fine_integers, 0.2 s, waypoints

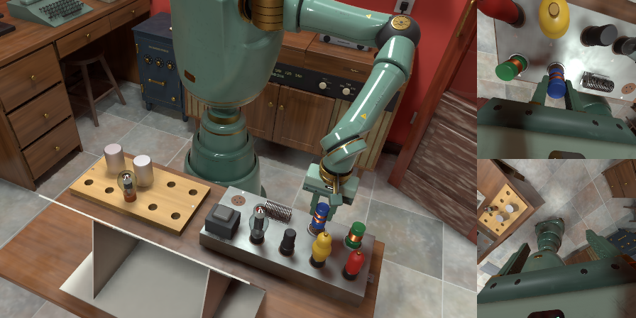R 398 -185 464, 0 0 -100, 0 -100 0, 110. L 198 615 95, 0 -1 -100, 45 -89 1, 30. Base. Camera 761 914 768, -51 -55 -66, -76 65 6
39764,-18517,46369,31412,6,-19,11000,19841,61495,9546,30471,7249,16,2994,0,0,0

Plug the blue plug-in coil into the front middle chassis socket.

39759,-18511,46369,31413,7,-15,11000,19868,61514,9295,30470,7248,14,2292,3,-1,-1
